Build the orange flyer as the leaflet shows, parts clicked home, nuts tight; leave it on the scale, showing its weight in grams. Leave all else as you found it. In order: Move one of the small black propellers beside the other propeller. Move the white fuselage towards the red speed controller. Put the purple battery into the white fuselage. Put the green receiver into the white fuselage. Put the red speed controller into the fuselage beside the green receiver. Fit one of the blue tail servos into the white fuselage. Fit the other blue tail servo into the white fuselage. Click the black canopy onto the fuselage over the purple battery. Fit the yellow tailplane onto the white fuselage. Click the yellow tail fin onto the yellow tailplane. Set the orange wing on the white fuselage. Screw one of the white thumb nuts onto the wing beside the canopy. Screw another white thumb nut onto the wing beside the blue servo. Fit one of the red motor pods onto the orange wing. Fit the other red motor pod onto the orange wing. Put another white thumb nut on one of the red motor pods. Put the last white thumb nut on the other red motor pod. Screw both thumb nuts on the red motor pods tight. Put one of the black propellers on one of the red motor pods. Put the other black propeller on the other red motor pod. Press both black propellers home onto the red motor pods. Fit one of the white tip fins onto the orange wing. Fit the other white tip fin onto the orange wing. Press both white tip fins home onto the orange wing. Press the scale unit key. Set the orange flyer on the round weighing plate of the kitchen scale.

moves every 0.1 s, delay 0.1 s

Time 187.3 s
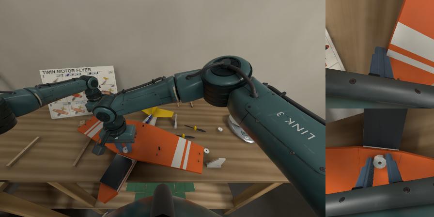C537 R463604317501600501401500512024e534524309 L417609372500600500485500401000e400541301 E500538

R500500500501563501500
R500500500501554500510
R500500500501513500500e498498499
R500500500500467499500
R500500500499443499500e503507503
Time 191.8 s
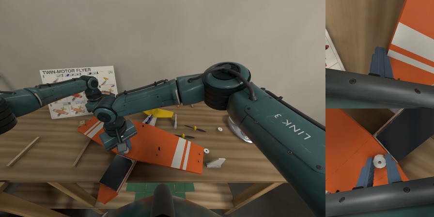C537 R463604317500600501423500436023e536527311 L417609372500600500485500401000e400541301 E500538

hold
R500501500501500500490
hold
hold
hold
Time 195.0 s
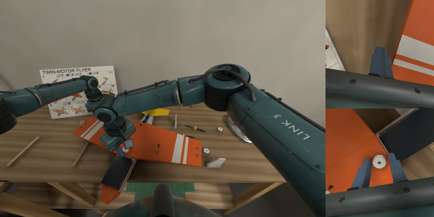C537 R463604317499600502450501413034e536528311 L417609372500600500485500401000e400541301 E500538

R499500500499446499500
R500501500499446499500e502505501
R500500500499445500500
R499500500499448500481
R499500500499467500500
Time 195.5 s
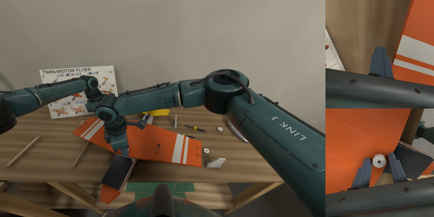C537 R463603318497600500544501410034e537531312 L417609372500600500485500401000e400541301 E500538

R500500500500487499500
hold
R500500500500504500500e499494499
R500500500501521501500e498493499
R500500500501539501490
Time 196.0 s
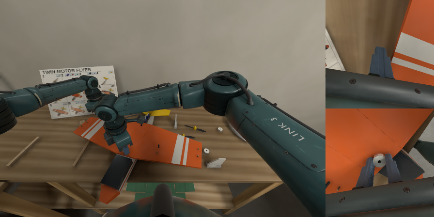C537 R463604318498600500557501418023e537532312 L417609372500600500485500401000e400541301 E500538

R500500500501548501500
R500499501501551501500
R500499501501551501500e498493499
R500499501502551500500
R501500501502551500500
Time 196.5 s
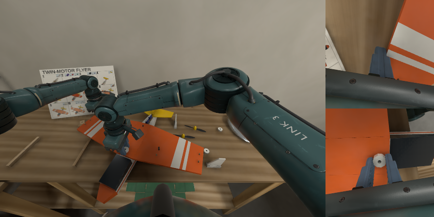C537 R463604317498600501476500403023e537530311 L417609372500600500485500401000e400541301 E500538

R501500501502548501500e497493498
R501500500501531500500
R500499500
hold
hold
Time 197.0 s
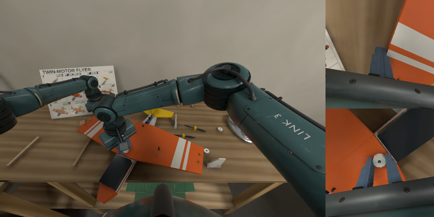C537 R463603318499600502430500429023e536528311 L417609372500600500485500401000e400541301 E500538

R500500500501501500500
R500500500501504500500
R500500500501515500500
R501500501501528500500
R501500501501535500500
R501499501501534500500e496494498
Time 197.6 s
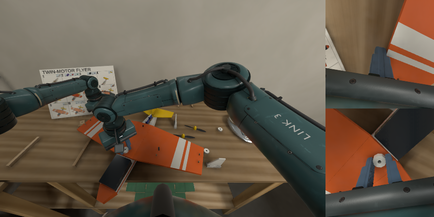C537 R463604318499600502417500444023e535527311 L417609372500600500485500401000e400541301 E500538

R500499500501523500500
hold
hold
R501500501
hold
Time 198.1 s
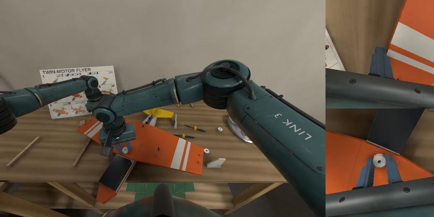C537 R463604317500600502404500472023e535526310 L417609372500600500485500401000e400541301 E500538

hold
R500499501501518500500
R501499501502533500500
R501499500502527500500e498494498
R500499500501512500500
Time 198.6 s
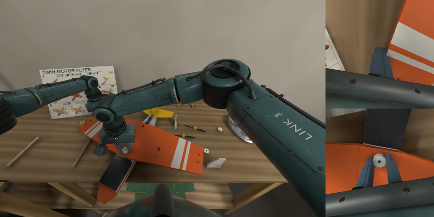C537 R463604318500600502400501499023e534526310 L417609372500600500485500401000e400541301 E500538

hold
hold
hold
R500500500501518500500
R500500500501533501500e497492497
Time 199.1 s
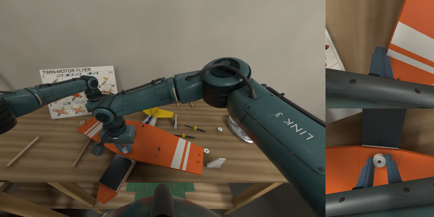C537 R463604318501600502400500506023e534525310 L417609372500600500485500401000e400541301 E500538

R500499500501526501500
R500499500501511500500
hold
hold
R501500501500502500513
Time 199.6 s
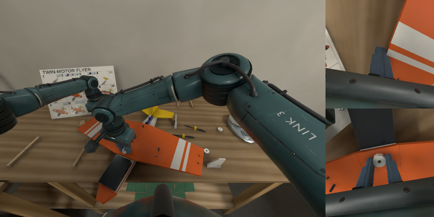C537 R463604317501600502406500533023e533523309 L417609372500600500485500401000e400541301 E500538

hold
hold
hold
R499498499
R500491499
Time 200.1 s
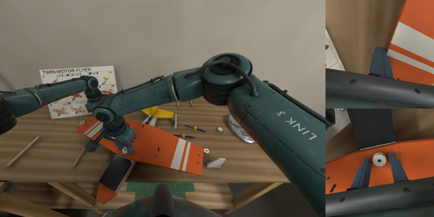C537 R463604318501600502406500535036e533523309 L417609372500600500485500401000e400541301 E500538

R500483499
R500482500
R500484500
R500481500
R504478501500499500506
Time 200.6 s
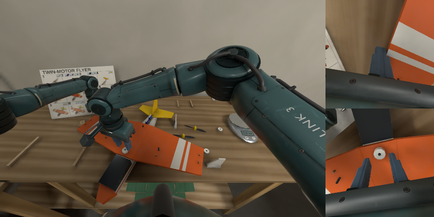C537 R463596317501600502406500535036e534520308 L417609372500600500485500401000e400541301 E500538

R518484506500497500500
R535493512500496500500
R546501516500495500500e542493507
R549505516499494499500
R550508516499493499500
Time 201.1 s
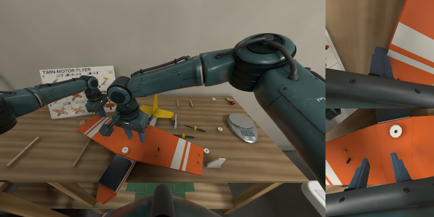C537 R478591323500600503404500529042e547515310 L417609372500600500485500401000e400541301 E500538

R550508517499493500500
R550508517499494500500
R550508517499494500500e541503497
R549508517499494500500e541502494
R549507517500494500500
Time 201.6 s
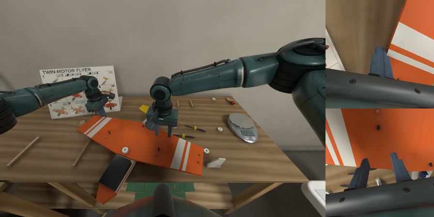C537 R504595332500600502402500517042e571517311 L417609372500600500485500401000e400541301 E500538

R550508516500494499500
R550508516499494499500
R549508517499493500500e534507488
R549507517499493500500e531506487
R549507517500494500500e530507486
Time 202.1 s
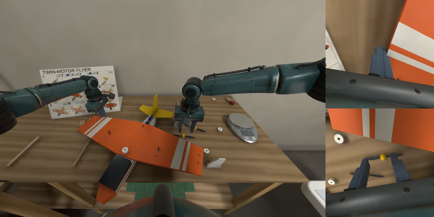C537 R530599341500600501400500505042e591520306 L417609372500600500485500401000e400541301 E500538

R549508517500494500500e528509486
R549508517500494500500e525509486
R549507517499494500500e522509487
R549507517499494500500e519509488
R549508517500493500500e516507489
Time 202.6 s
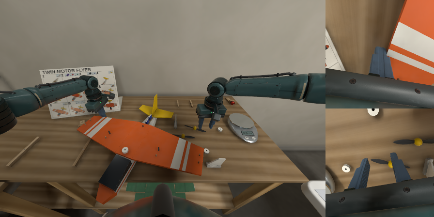C537 R556604350500600501400500495042e605525299 L417609372500600500485500401000e400541301 E500538

R549508517500493500500
R548507517500494500500
R544508515500494500500
R536509513500495500500
R522511509500497499500
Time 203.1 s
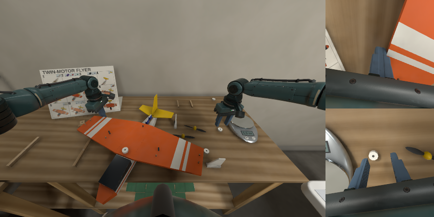C537 R581608358500600500401500483042e613530294 L417609372500600500485500401000e400541301 E500538

R509512504
R502509501
hold
hold
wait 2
R496506502500499501500
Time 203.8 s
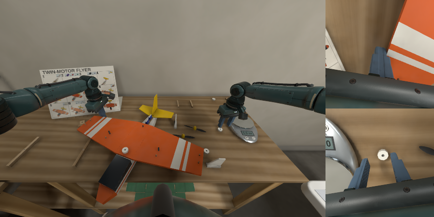C537 R585612360501600500402501482042e613533294 L417609372500600500485500401000e400541301 E500538

R494513505500498501500
R494519505
R497520503e493506507
R499517501
R500512501
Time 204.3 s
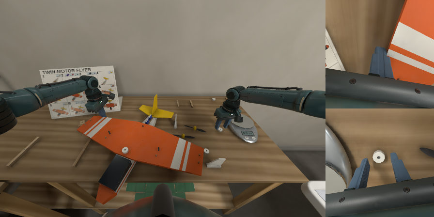C537 R583619361500600500402500480042e610536297 L417609372500600500485500401000e400541301 E500538

hold
R500502500
R500500500
R500500500500500500476
hold
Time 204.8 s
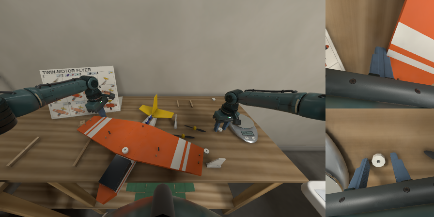C537 R583622361500600500402500480042e610537297 L417609372500600500485500401000e400541301 E500538

hold
hold
hold
hold
R500500500500500500495
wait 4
R499489500
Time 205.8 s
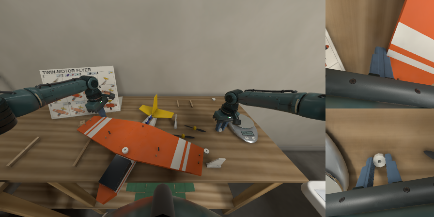C537 R583622361500600500402500480022e609537297 L417609372500600500485500401000e400541301 E500538

R497479499500498500500
R488477498500488500500
R479483497500477500500
R471489496499470500500
R468492496499468500500e490494507
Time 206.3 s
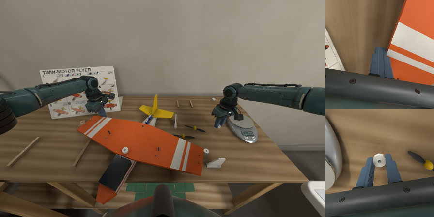C537 R577613360500600501409500459022e610534297 L417609372500600500485500401000e400541301 E500538

R467494495499467500500e488495509
R467493495500467500500e488496509
R467494495500467500500e488496508
R467493496500466500500e487495508
R467493496500466500500
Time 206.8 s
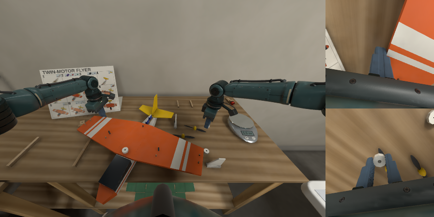C537 R559610358500600500448500415022e604531301 L417609372500600500485500401000e400541301 E500538

R466493495500467501500
R467494495499467500500
R467494496499467500500
R467494496500467500500e480495510
R467493495500467500500
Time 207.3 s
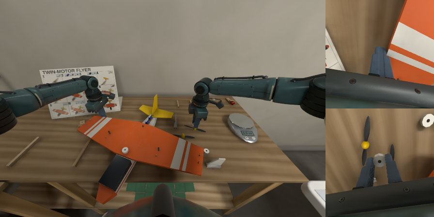C537 R542606356500600500506500400022e596531306 L417609372500600500485500401000e400541301 E500538

R467493495500466500500
R467493495500466500500
R467494496500467500500
R467493496499467500500
R467494496499467500500e476498507
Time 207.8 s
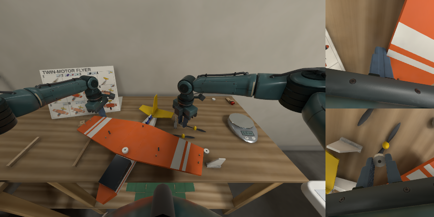C537 R526603353500600500557500418022e585530310 L417609372500600500485500401000e400541301 E500538

R467494496500467500500e476497506
R467493496500466500500e474498506
R466493495500466500500e475501505
R467493495500467500500e473501505
R467494495500467500500e475501503
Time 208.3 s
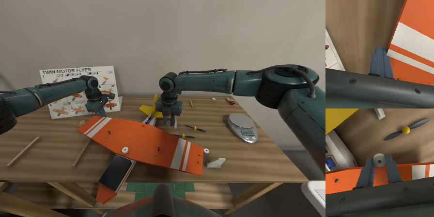C537 R507599351500600500596500471022e572529314 L417609372500600500485500401000e400541301 E500538

R467493496499466501500e472501503
R467494496499466500500e471503502
R466493496500467500500e471500500
R467494495500467500500
R471494496500470500500
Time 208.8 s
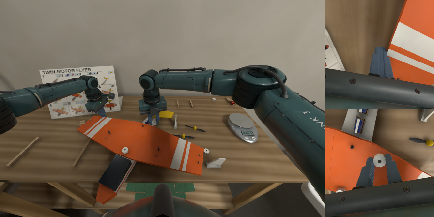C537 R489596348500600500595500531022e557530315 L417609372500600500485500401000e400541301 E500538

R476497497500475500500
R485505499500484500500
R493511499500493500500
R498509500
hold
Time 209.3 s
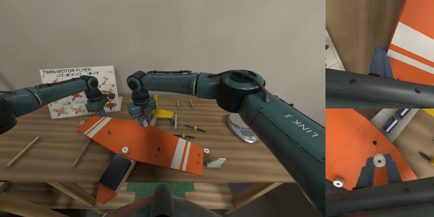C537 R481597347500600500581500558022e548532314 L417609372500600500485500401000e400541301 E500538

hold
hold
R494500506500501500500
R489501511500503501500
R489504511
R493507508500502500500
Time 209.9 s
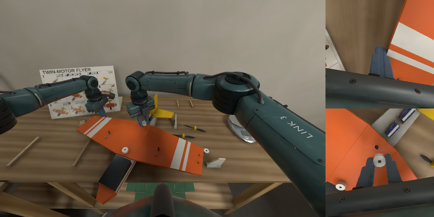C537 R478598349500600500582500557022e544534314 L417609372500600500485500401000e400541301 E500538

R496507504
R498506501
R500505500
R501505500
R500506500
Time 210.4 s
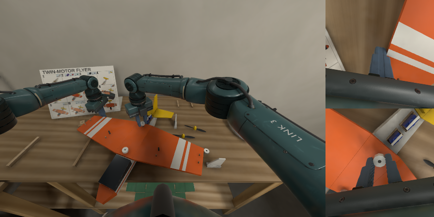C537 R476601351500600500583500555022e540536313 L417609372500600500485500401000e400541301 E500538

R500506500
hold
R500501500
hold
hold
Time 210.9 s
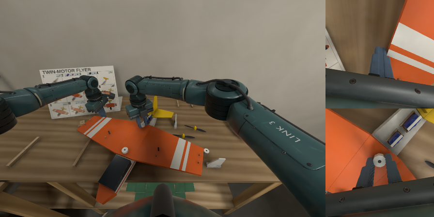C537 R476603351499600500583501555022e540537313 L417609372500600500485500401000e400541301 E500538

R500501500501525500500e499495500
R499501500501549500500
R499501501501561500500
R499501501501561500500e498497499
R499501501502562500500
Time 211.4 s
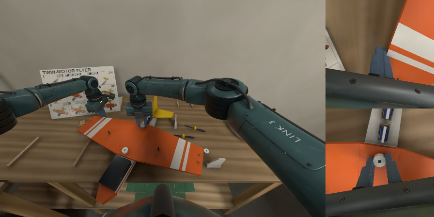C537 R476603351499600499600501492022e540537313 L417609372500600500485500401000e400541301 E500538

R500501501502562500500
R500501501502562500500e499495499
R500501501501562500500
R499501501501562500500
R500501501501562500500e497498499
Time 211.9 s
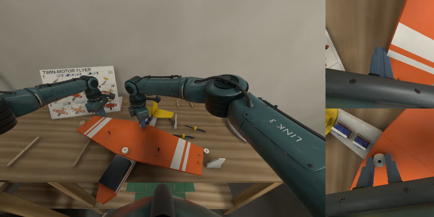C537 R476603351500600500537500407022e539535313 L417609372500600500485500401000e400541301 E500538

R500501501502562500500
R500501501502562500500e497495499
R500501501502561500500
R500501501502561500500e496496499
R501501501502562500500
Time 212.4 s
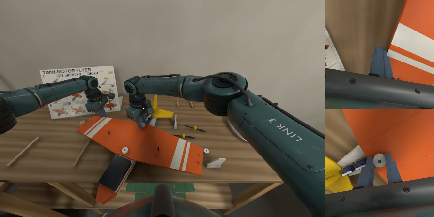C537 R476603352501600500434500425023e538533312 L417609372500600500485500401000e400541301 E500538

R501501501502562500500e499496499
R501501501502562500500
R501501501501562500500e498494498
R501501501501562500500
R501501501502562500500
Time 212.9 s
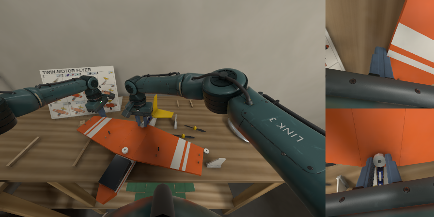C537 R476603352500600499403500526023e537531312 L417609372500600500485500401000e400541301 E500538

R501501500502562500500e498493499
R501501500501562500500
R501501500501562500500
R501501500501554500512e497494499
R501501501501512499500
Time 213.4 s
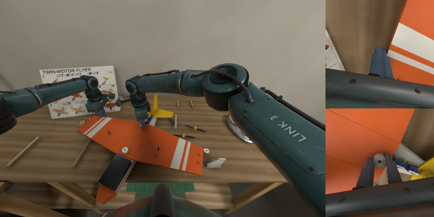C537 R476603352500600499479501598023e537528311 L417609372500600500485500401000e400541301 E500538

R500501501500467499500
R499500500499442500500
R499500501499438500500e501505501
R499500501499437500500
R499500501499437500500
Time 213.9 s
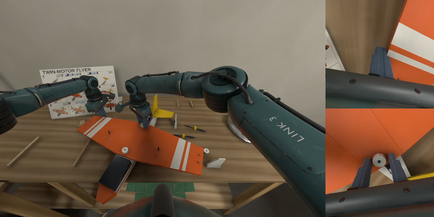C537 R476603352501600500423501564035e537530311 L417609372500600500485500401000e400541301 E500538

R500500500499438500500e501504502
R500500500499438499500
R499500500499437499500
R499501500499437500500e501503501
R500501500499438500500
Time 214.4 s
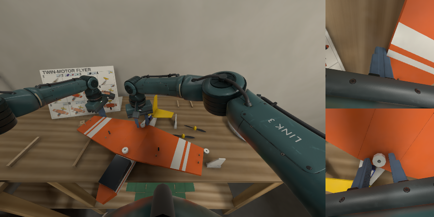C537 R476604352501600500409501458035e537533312 L417609372500600500485500401000e400541301 E500538

R500500500499438499500
R499500499499437499500e501505501
R499500500499437500500
R500500500499437500500e503502501
R501500499499438499500
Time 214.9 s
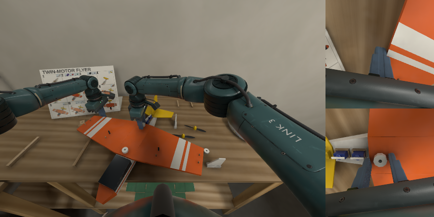C537 R476603352500600501498501400035e539534312 L417609372500600500485500401000e400541301 E500538

R500500499499438499500e502502500
R500501499498438499500
R500500500498437500500e501501500
R501500500499445500484
R501500500500487500500
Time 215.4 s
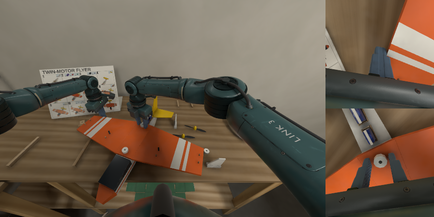C537 R476604352499600500589500454035e539536313 L417609372500600500485500401000e400541301 E500538

R500501499501533500500
R500500500501558500500e498495499
R500500500501562500500
R500500500501562500493
R500500500502563501504
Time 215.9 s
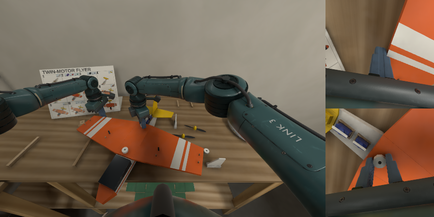C537 R476603352500600500542500409024e539535313 L417609372500600500485500401000e400541301 E500538

R500500500502563501500e499495500
R500500501502563500500
R500500501501563500500
R500500501502562500500e497496499
R500500500502562500500
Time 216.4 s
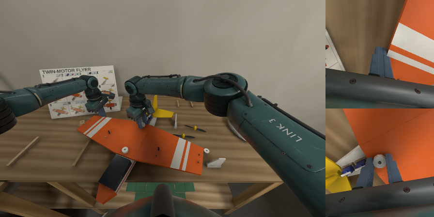C537 R476603352500600500436500423024e539533312 L417609372500600500485500401000e400541301 E500538

R500500500502563500500e496493499
R501500500502563500500
R500500500502562500500
R500500500501562500500e497496499
R500500500501563500500
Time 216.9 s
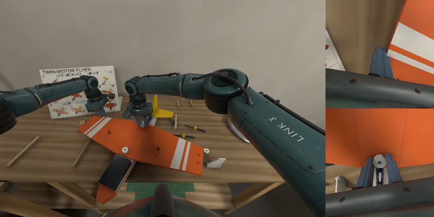C537 R476604351500600500403500524024e538531312 L417609372500600500485500401000e400541301 E500538

R500500500501563500500e496493498
R500500500501563500500
R500500500501563500500
R500500500501558500500e497493498
R500500500501537500500
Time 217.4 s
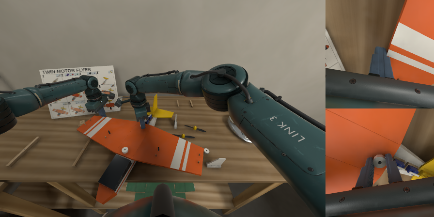C537 R476604351500600499480501598024e536529311 L417609372500600500485500401000e400541301 E500538

R500500500501515500500
hold
hold
R500500501500475499510
R500500501499450499500
